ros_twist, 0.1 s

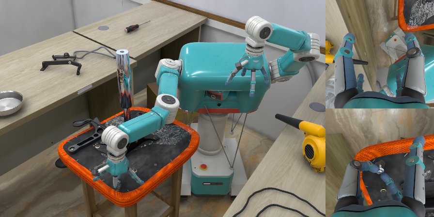R 657 -461 658, -1 0 -100, -100 9 1, 12, tips 0 -13 111, 86 0 116, 0 12 111, -86 0 116. L 448 10 962, 0 0 -100, 0 -100 0, 126, tips 0 73 123, 73 0 123, 0 -73 123, -73 0 123. Camera 1491 -333 1604, -81 3 -59, 1 100 3

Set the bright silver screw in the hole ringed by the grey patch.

right_twist: {linear: {x: 0.003, y: -0.003, z: -0.014}, angular: {x: 0.00, y: 0.00, z: 0.00}}
right_gripper: {position: 0.000}
right_thumb: {thumb_x: 0.000, thumb_y: 0.000, thumb_z: 0.000}
right_index: {index_x: 0.000, index_y: 0.000, index_z: 0.000}
right_middle: {middle_x: 0.000, middle_y: 0.000, middle_z: 0.000}
right_ring: {ring_x: 0.000, ring_y: 0.000, ring_z: 0.000}
left_twist: {linear: {x: 0.000, y: 0.000, z: 0.000}, angular: {x: 0.00, y: 0.00, z: 0.00}}
left_gripper: {position: 0.126}
left_thumb: {thumb_x: 0.000, thumb_y: 0.000, thumb_z: 0.000}
left_index: {index_x: 0.000, index_y: 0.000, index_z: 0.000}
left_middle: {middle_x: 0.000, middle_y: 0.000, middle_z: 0.000}
left_ring: {ring_x: 0.000, ring_y: 0.000, ring_z: 0.000}
